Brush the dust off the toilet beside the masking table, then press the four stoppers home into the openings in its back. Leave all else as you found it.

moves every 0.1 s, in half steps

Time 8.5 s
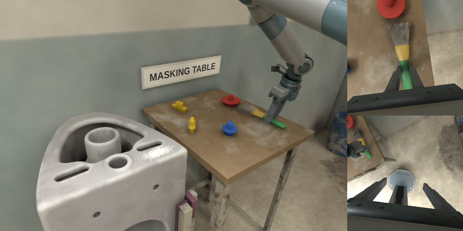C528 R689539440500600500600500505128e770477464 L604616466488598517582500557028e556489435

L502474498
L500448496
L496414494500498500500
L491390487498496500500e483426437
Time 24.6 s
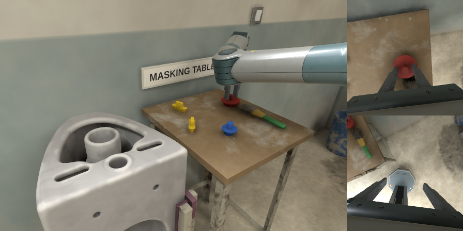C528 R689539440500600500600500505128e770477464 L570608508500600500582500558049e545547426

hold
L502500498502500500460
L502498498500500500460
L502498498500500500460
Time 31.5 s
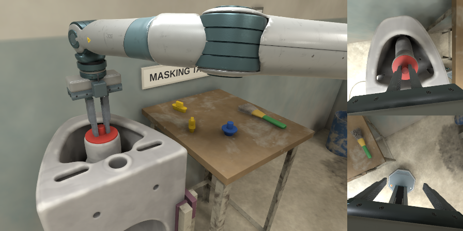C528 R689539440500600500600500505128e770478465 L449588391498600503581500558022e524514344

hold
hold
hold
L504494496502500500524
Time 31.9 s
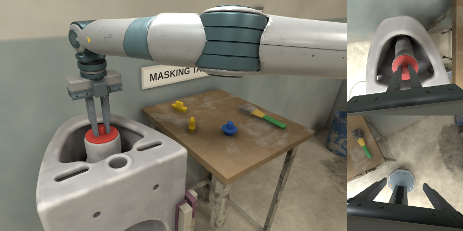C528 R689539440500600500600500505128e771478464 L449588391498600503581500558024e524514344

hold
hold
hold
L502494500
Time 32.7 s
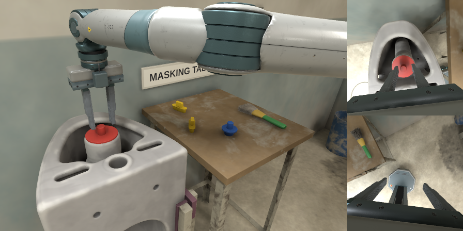C528 R689539440500600500600500505128e771478464 L451581393498600503583500555048e524513344

L559450591500536500500
L572470612498544500500
L579486624498550500500
L583496628498552500500
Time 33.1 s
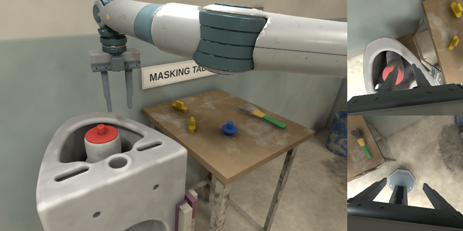C528 R689539440500600500600500505128e771478464 L461577410499600503594500535049e523513348

L583498628500552500500
L585500629500552498504
L585500629500550500500
L585502629500550500500
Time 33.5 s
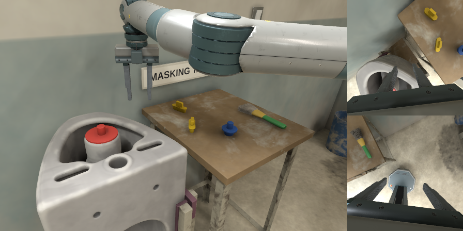C528 R689539440500600500600500505128e771477464 L474577431500600502600500508053e522517357

L583502630500550500500
L585502631500552500503
L583504630500552500500
L583506628500552500500
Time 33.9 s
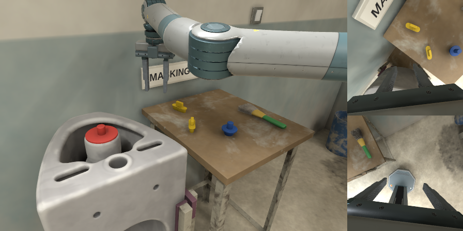C528 R689539440500600500600500505128e770477464 L486578451500600502598500481056e522523371

L583512628500550500500e518536614
L583518626500550502500e522530616
L581530626500550502500
L579542622500548502503
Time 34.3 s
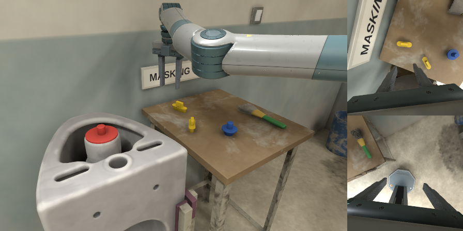C528 R689539440500600500600500505128e770477464 L498581471500600501589500455056e524528388

L572562612500544502500
L563580595500538502500
L545586568500528500500
L529578540
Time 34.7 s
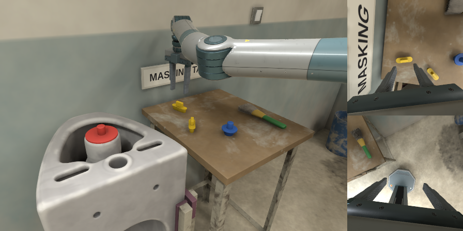C528 R689539440500600500600500505128e770477464 L507593486500600500579500438059e529534402

L515554517
L508528507
hold
hold
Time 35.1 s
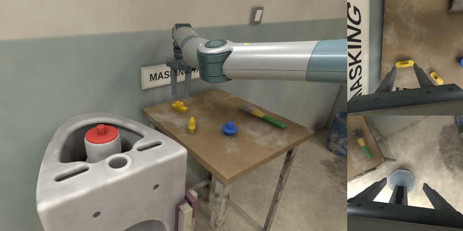C528 R689539440500600500600500505128e770477464 L508599487501600501578500437059e530537404

hold
hold
L500524498500500502500
L498550498
L498568498
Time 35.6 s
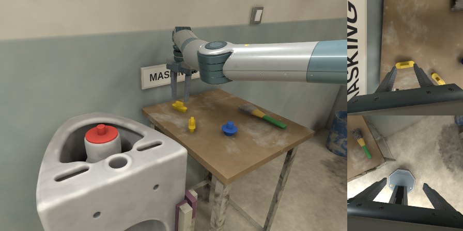C528 R689539440500600500600500505128e770477464 L508603487500600500578500437059e531538405

L498568498
L500548498
hold
hold
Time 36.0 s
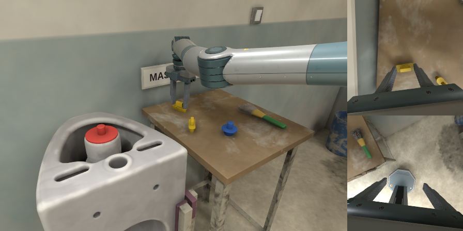C528 R689539440500600500600500505128e770477464 L507611487500600500578500437059e531541405

L502500498500500502460
L502498498500500502460
L502498498500500500460
L502498498500500500490
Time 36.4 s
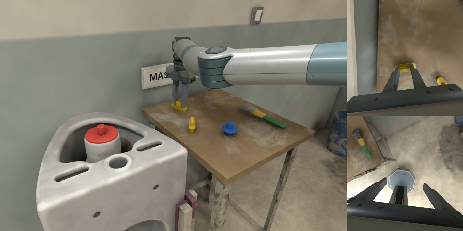C528 R689539440500600500600500505128e770477464 L507611487499600500578501437035e531541405

L502498498500500500490
L502496498500500500490
hold
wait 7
L500468494
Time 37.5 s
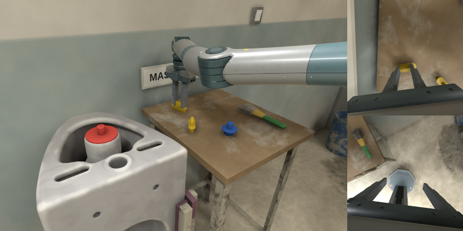C528 R689539440500600500600500505128e770477464 L507611487500600500578500437035e531541405

L501436490500498500500
L497396480500494500500e489458487
L497372464500488500500
L490364439500480500500
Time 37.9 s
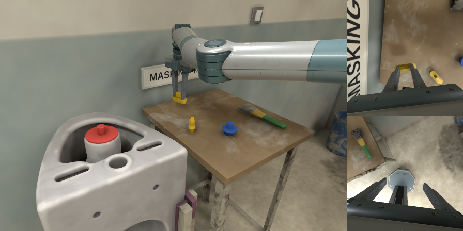C528 R689539440500600500600500505128e770477464 L506596484499600500580501440035e530536403

L486370417500472500500
L480388394498464500500
L475408376498458500500
L472428362498454498500
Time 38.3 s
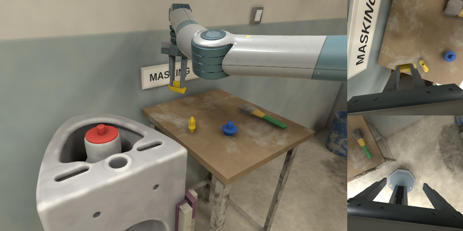C528 R689539440500600500600500505128e770477464 L503580469499600500590501456035e525529390

L471446353500452498500
L471462347500450498500
L471474343500448500500
L469482343498446500500e501444356
